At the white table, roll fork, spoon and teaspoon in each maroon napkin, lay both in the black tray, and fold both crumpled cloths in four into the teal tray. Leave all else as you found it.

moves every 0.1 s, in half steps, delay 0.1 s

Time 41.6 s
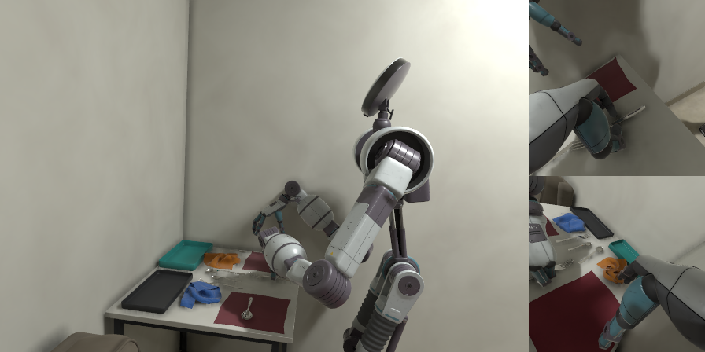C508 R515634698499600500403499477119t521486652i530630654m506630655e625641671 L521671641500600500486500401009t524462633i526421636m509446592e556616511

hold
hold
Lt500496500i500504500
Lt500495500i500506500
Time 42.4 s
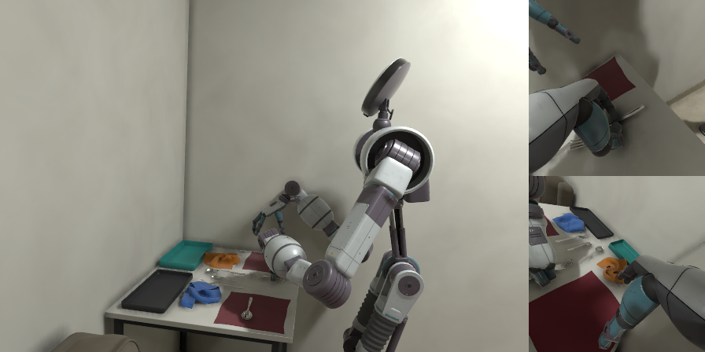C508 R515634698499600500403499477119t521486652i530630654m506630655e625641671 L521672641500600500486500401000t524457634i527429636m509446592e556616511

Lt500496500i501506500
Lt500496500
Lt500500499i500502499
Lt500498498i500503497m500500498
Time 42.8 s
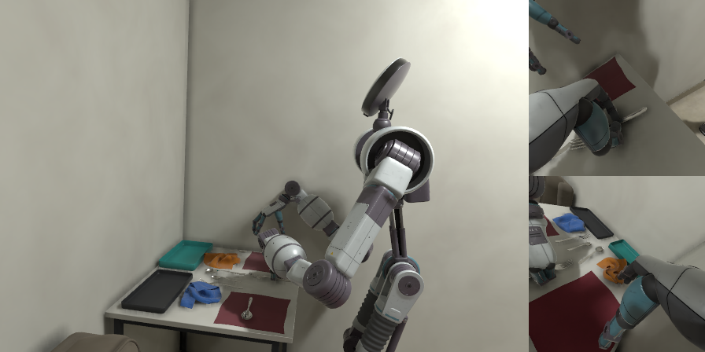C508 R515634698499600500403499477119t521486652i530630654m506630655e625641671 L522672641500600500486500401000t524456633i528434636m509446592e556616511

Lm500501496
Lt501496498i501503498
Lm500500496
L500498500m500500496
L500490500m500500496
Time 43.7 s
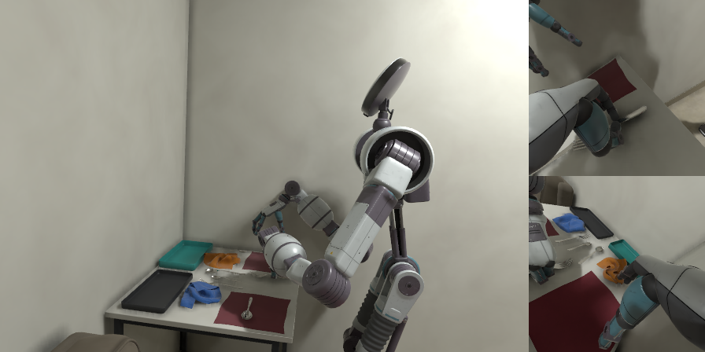C508 R515634698499600500403499477119t521486652i530630654m506630655e625641671 L522668641500600500486500401000t524455633i528434635m509445584e555615510

L498480501
L500482500
L499484498
L500482500
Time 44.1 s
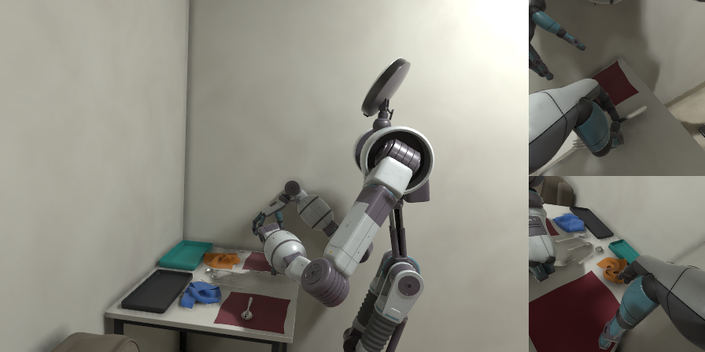C508 R515634698499600500403499477119t521486652i530630654m506630655e625641671 L522665641500600500486500401000t524455633i528434635m509445584e554614510

L498482501
L500482500
L500486500
hold
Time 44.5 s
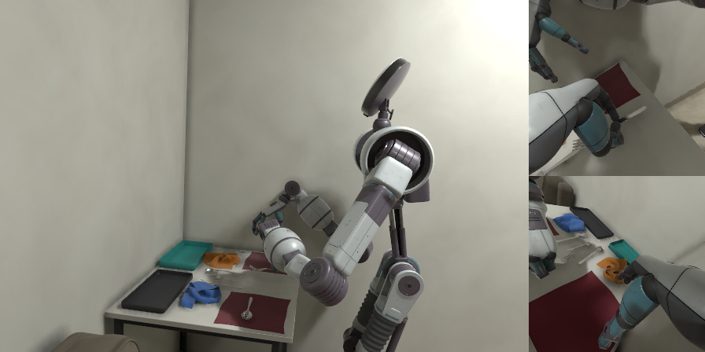C508 R515634698499600500403499477119t521486652i530630654m506630655e625641671 L521661641500600500486500401000t524455633i528434635m509445584e553614510

hold
hold
L497496487500492500500
L494492474500486500500
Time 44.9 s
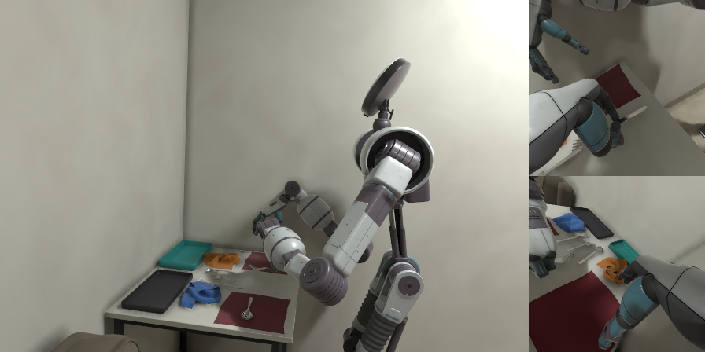C508 R515634698499600500403499477119t521486652i530630654m506630655e625641671 L521661640500600500488500401000t524455633i528434635m509445584e553614509

L492490460500478500500
L490488454500474500500
L487488451500472500500
L487488451500472500500
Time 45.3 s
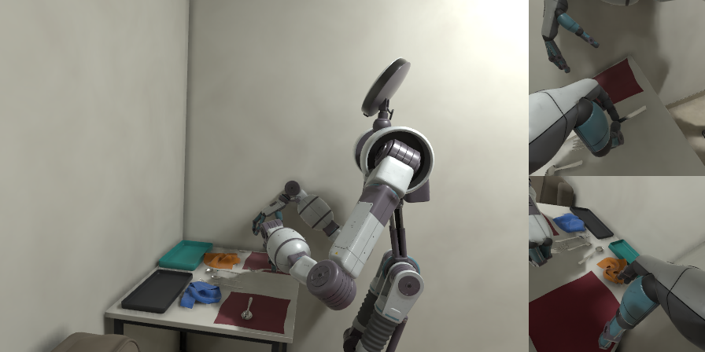C508 R515634698499600500403499477119t521486652i530630654m506630655e625641671 L519658631500600500505500400000t524455633i528434635m509445584e559612500

L488490452500472500500
L488492452500472500500
L487496454498472501500
L485496455498470501500
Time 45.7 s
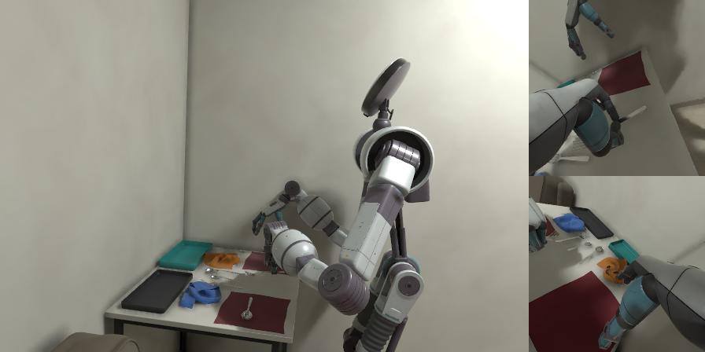C508 R515634698499600500403499477119t521486652i530630654m506630655e625641671 L516657620500600500528500404000t524455633i528434635m509445584e566611492

L485498455498472501500
L485498455500472500500
L484498456501472502500
L485500458498472501500
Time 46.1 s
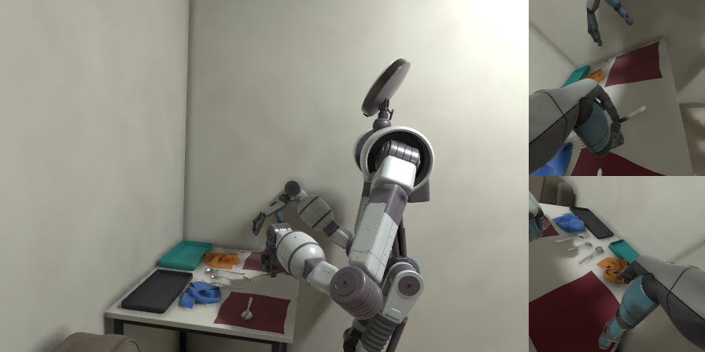C508 R515634698499600500403499477119t521486652i530630654m506630655e625641671 L513656612501600501545500411000t524455633i528434635m509445584e573610486

L485500458498472501500
L483498459498470501500
L483500459500470500500
L483500459500472500500
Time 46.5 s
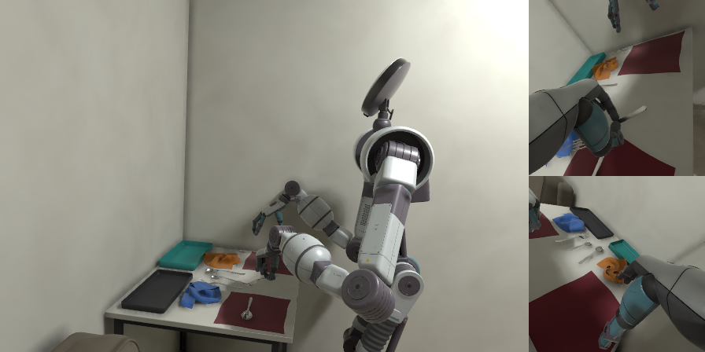C508 R515634698499600500403499477119t521486652i530630654m506630655e625641671 L510656603501600500563500422000t524455633i528434635m509445584e580610482

L481500459498472501500
L482498460498472501500
L483500459498472501500
L483500459498472501500
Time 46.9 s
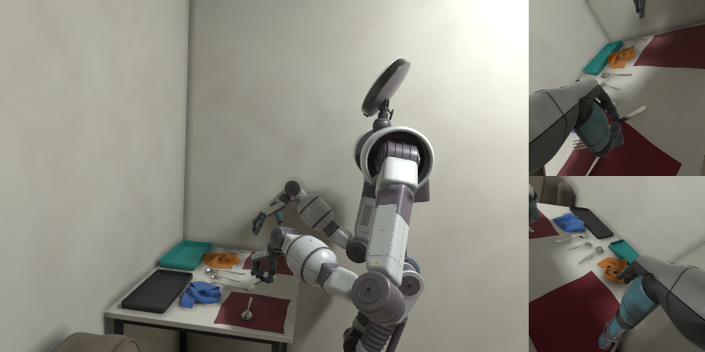C508 R515634698499600500403499477119t521486652i530630654m506630655e625641671 L506656595500600501577500437000t524455633i528434635m509445584e586610479

L483502459498472501500
L483500459498472501500
L485504460500472500500
L485506460500472500500
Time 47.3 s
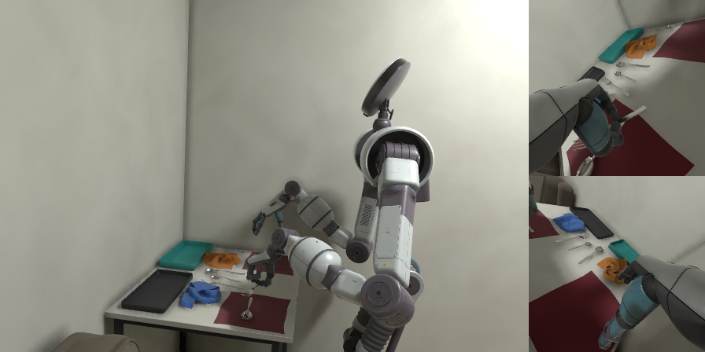C508 R515634698499600500403499477119t521486652i530630654m506630655e625641671 L503656586500600501589500453000t524455633i528434635m509445584e592611479

L485510460497470500500
L485510460497470500500
L486512465498474501500e518510506
L486512468498476501500e515506503
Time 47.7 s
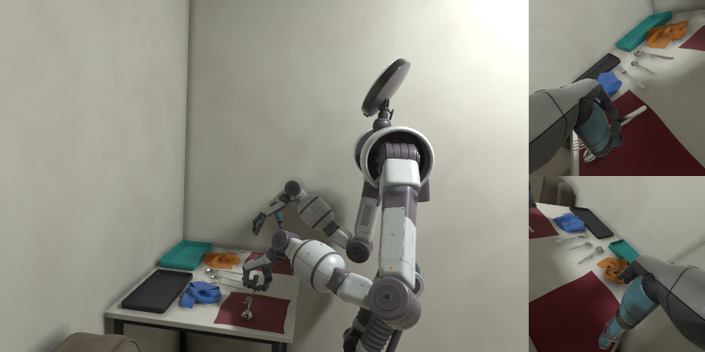C508 R515634698499600500403499477119t521486652i530630654m506630655e625641671 L500658578500600501596500473000t524455633i528434635m509445584e597613480

L489510472498480501500e512508505
L490504479498486501500
L497506490500492500500
hold
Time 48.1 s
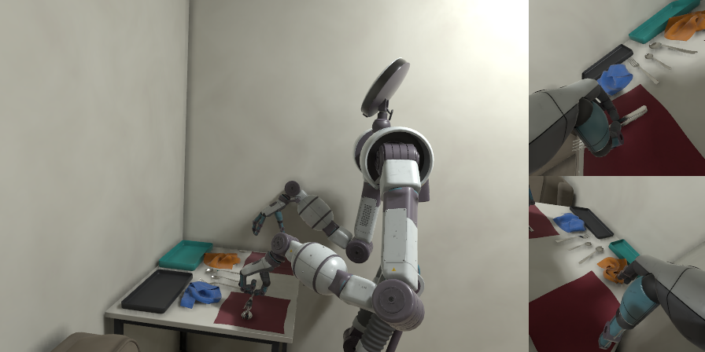C508 R515634698499600500403499477119t521486652i530630654m506630655e625641671 L498660573500600501599500484000t524455633i528434635m509445584e599615480

hold
L500500500497500500500
L500500500
hold
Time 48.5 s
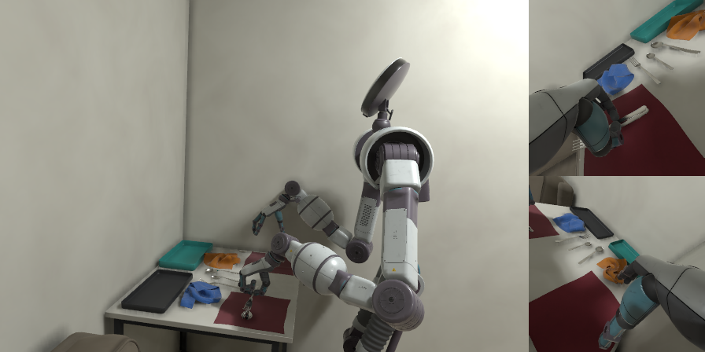C508 R515634698499600500403499477119t521486652i530630654m506630655e625641671 L498660573500600500599500484000t524455633i528434635m509445584e599615481

L502504499
L500522494
L498538491
L498536494
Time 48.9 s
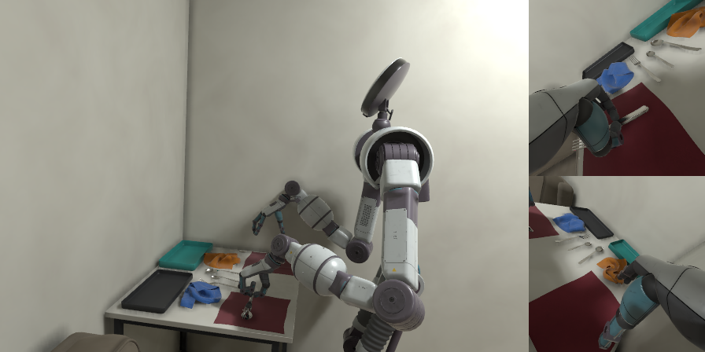C508 R515634698499600500403499477119t521486652i530630654m506630655e625641671 L498664573500600500599500484000t524455633i528434635m509445584e600615481

L499522498
L500514500
L500512500
L502508499
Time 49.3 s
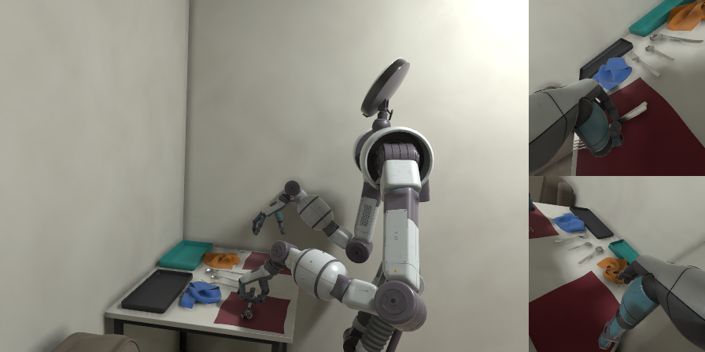C508 R515634698499600500403499477119t521486652i530630654m506630655e625641671 L497668572500600500599500484000t524455633i528434635m509445584e601616481

hold
L500500500
hold
hold
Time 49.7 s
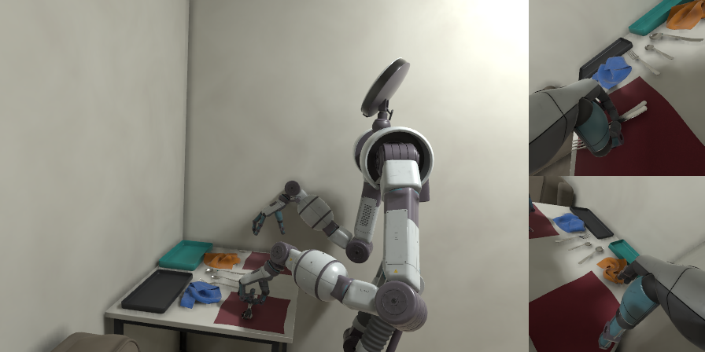C508 R515634698499600500403499477119t521486652i530630654m506630655e625641671 L498668572500600500599500484000t524455633i528434635m509445584e602616481

hold
Lt500498499i500502499
Lt501500500i500501500
Lt500501500i500499500
hold
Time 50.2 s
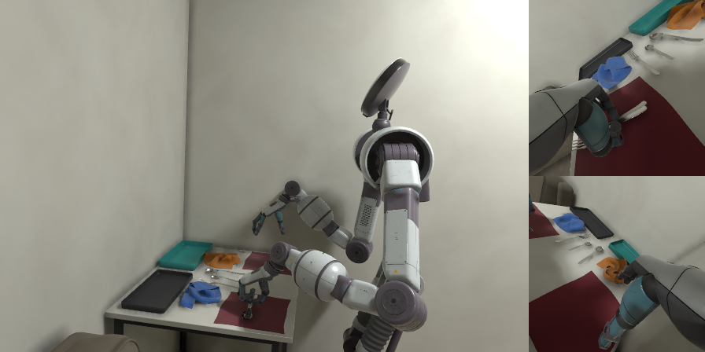C508 R515634698499600500403499477119t521486652i530630654m506630655e625641671 L498668572500600500599500484000t525456633i528433636m509445584e602616481

Lt500502500i500498500
Li500498500
Lt500505500i499492500m500500504
Lt500508500i499490500m500501506
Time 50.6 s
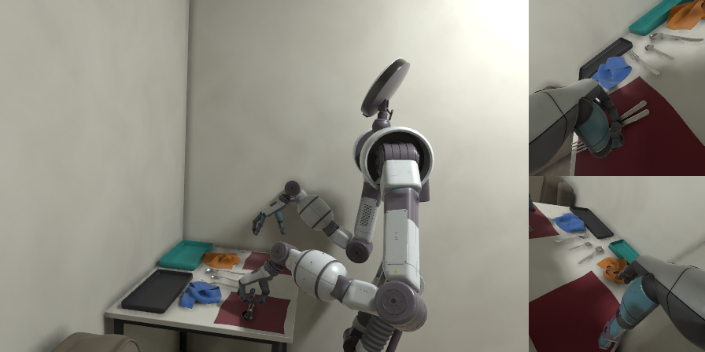C508 R515634698499600500403499477119t521486652i530630654m506630655e625641671 L498668572500600500599500484000t525458633i528431636m509445584e602616481

Lt499506500i498491500m500500507
Lt500502500m500500505
Lm500500503
Lm500500502
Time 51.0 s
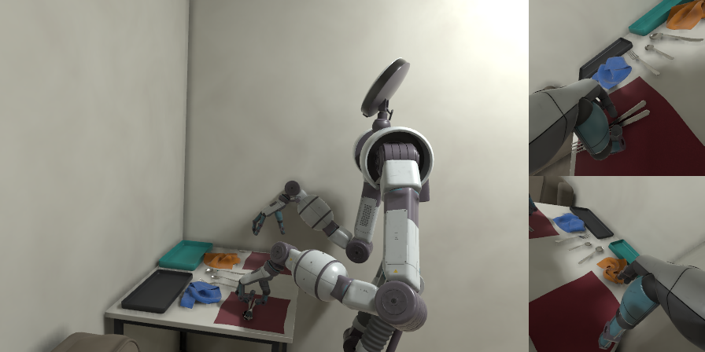C508 R515634698499600500403499477119t521486652i530630654m506630655e625641671 L498668572500600500599500484009t524463633i526421636m509446592e602616481

L500494500t500499500
L500486500
L500470503
L501454507
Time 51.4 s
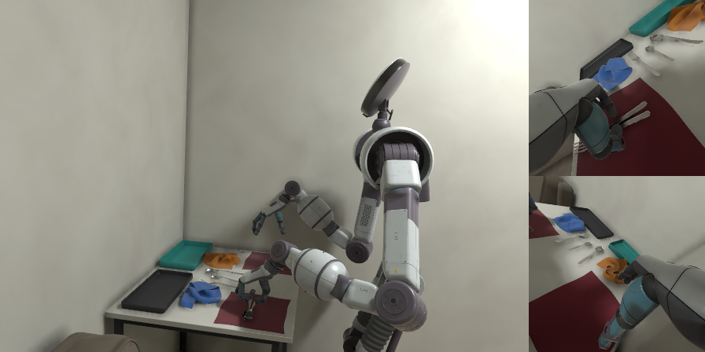C508 R515634698499600500403499477119t521486652i530630654m506630655e625641671 L498665572500600500599500484009t524462633i526421636m509446592e601615481

L499456508
L501478504
L501496502
hold
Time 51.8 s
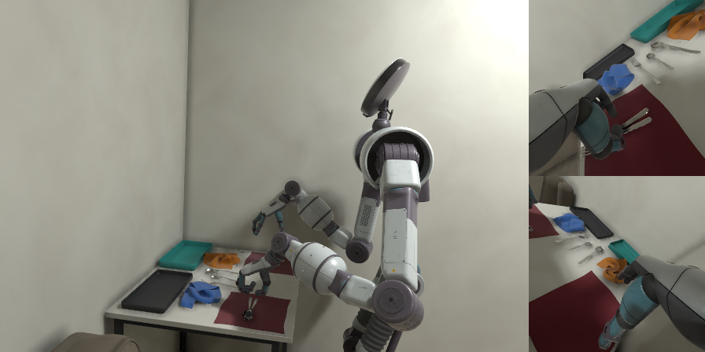C508 R515634698499600500403499477119t521486652i530630654m506630655e625641671 L498660574500600500599500484009t524462633i526421636m509446592e599615481

hold
L497498515500508500500
L495496531500516500500
L492494546500524500500
L490494553502530499500
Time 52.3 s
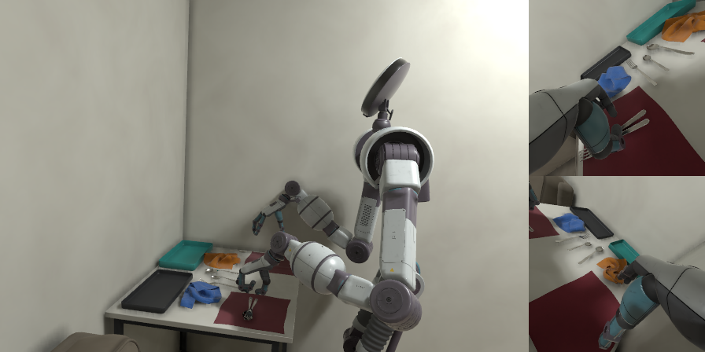C508 R515634698499600500403499477119t521486652i530630654m506630655e625641671 L497659579500600499597500474009t524462633i526421636m509446592e595615482

L488494557503534500500
L487496556503534500500
L487496556502532499500
L486496554500532500500e445488513
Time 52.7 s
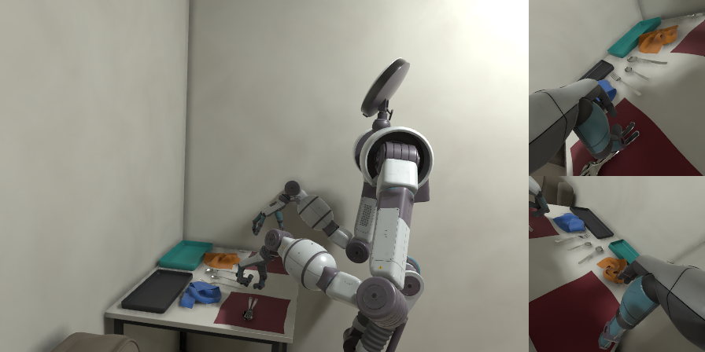C508 R515634698500600500403500477119t521486652i530630654m506630655e625641671 L495658589500600500589500454009t524462633i526421636m509446592e585615485

L485496550500532500500e447486511
L482498547502534499500
L484502545502534499500
L481498545503532500500
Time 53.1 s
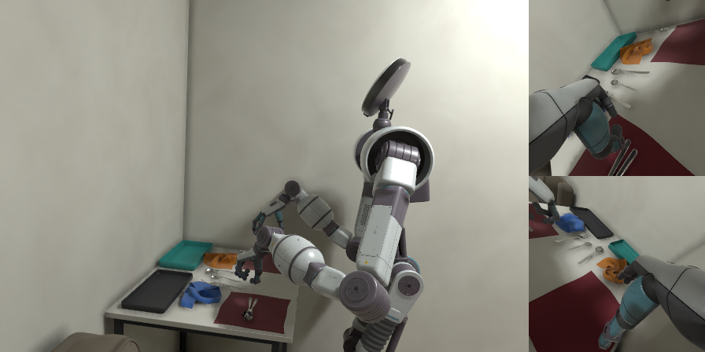C508 R515634698500600500403500477119t521486652i530630654m506630655e626641671 L491658601500600499573499432009t524462633i526421636m509446592e574612488

L479498544503532500500
L478500542502532499500
L477502541502532499500
L477502541502532499500
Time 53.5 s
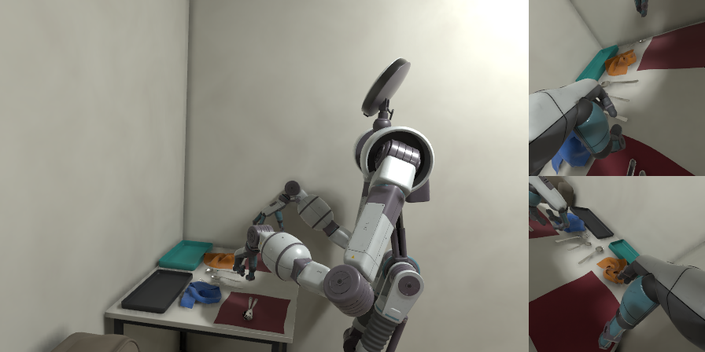C508 R515634698500600500403500477119t521486652i530630654m506630655e625641671 L487658609500600500558500419009t524462633i526421636m509446592e563610493

L476502539500532500500
L473500539501532502500
L473502539500532500500
L472502535502532499500
